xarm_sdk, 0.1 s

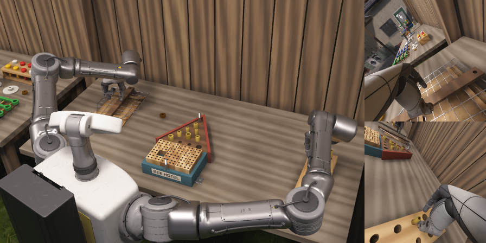R 710 -406 96, 0 0 -100, 59 81 0, 14, tips 15 29 134, 16 72 135, 7 47 81, -11 44 71. L 615 482 70, 0 0 -100, 33 -94 0, 25, tips 14 -22 134, 17 -79 136, 6 -47 80, -11 -44 71. Base. Camera -511 -834 1188, 62 51 -60, 61 -79 -4
right.set_servo_cartesian([709.8, -405.6, 96.3, -180.0, 0.1, 144.2])
right.set_gripper_position(113)
right.move_thumb(15.1, 29.4, 134.3)
right.move_index(16.4, 71.6, 135.3)
right.move_middle(6.8, 47.2, 80.7)
right.move_ring(-11.1, 43.6, 70.9)
left.set_servo_cartesian([614.6, 482.4, 70.5, -179.9, 0.1, 19.2])
left.set_gripper_position(206)
left.move_thumb(13.8, -21.6, 134.0)
left.move_index(16.7, -79.4, 135.7)
left.move_middle(6.2, -46.6, 80.0)
left.move_ring(-10.7, -43.8, 71.4)
base.move(0.0, 0.0, 0.0)

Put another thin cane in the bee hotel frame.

right.set_servo_cartesian([709.7, -406.0, 92.3, -180.0, 0.1, 144.2])
right.set_gripper_position(114)
right.move_thumb(15.0, 30.3, 134.3)
right.move_index(16.1, 72.0, 135.4)
right.move_middle(6.7, 47.2, 80.7)
right.move_ring(-11.1, 43.6, 71.0)
left.set_servo_cartesian([614.5, 482.4, 70.5, -179.9, 0.1, 19.2])
left.set_gripper_position(209)
left.move_thumb(13.7, -22.0, 134.7)
left.move_index(16.5, -79.6, 135.7)
left.move_middle(6.1, -46.6, 80.1)
left.move_ring(-10.7, -43.9, 71.4)
